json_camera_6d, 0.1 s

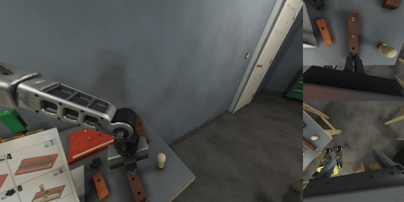R 422 -57 188, 0 88 48, 100 -2 5, 110. L -69 237 352, 0 87 48, 95 -15 27, 7. Base. Head -3 29. Camera 483, 0 -88 -48
{"right": {"position": [0.422, -0.057, 0.188], "rotation": [-0.052, -0.482, 0.875, 0.999, -0.025, 0.045], "gripper": 0.110}, "left": {"position": [-0.069, 0.237, 0.352], "rotation": [-0.312, -0.461, 0.830, 0.950, -0.149, 0.274], "gripper": 0.007}, "base": [0.000, 0.000, 0.000], "head": [-0.051, 0.503]}

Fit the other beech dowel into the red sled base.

{"right": {"position": [0.423, -0.057, 0.188], "rotation": [-0.051, -0.482, 0.875, 0.999, -0.025, 0.045], "gripper": 0.110}, "left": {"position": [-0.069, 0.238, 0.352], "rotation": [-0.312, -0.462, 0.830, 0.950, -0.149, 0.274], "gripper": 0.000}, "base": [0.000, 0.000, -0.032], "head": [-0.051, 0.503]}
